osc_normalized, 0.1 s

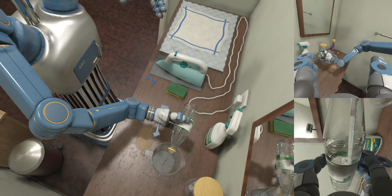R 678 -117 183, 99 10 1, 0 5 -100, 53, tips 0 -39 115, 16 36 118, -15 36 117. L 397 145 439, 37 -93 -7, -88 -37 31, 115, tips 0 72 116, 15 -71 117, -15 -71 117. Camera 616 -382 880, -14 40 -90, 93 38 2

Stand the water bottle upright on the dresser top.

[0.001, 0.003, -0.025, -0.072, 0.005, 0.000, 0.33, 0.000, 0.000, 0.000, 0.000, 0.000, 0.000, 0.000, 0.000, 0.000, 0.000, 0.000, 0.000, 0.000, 0.000, 0.000, -1.00, 0.000, 0.000, 0.000, 0.000, 0.000, 0.000, 0.000, 0.000, 0.000]
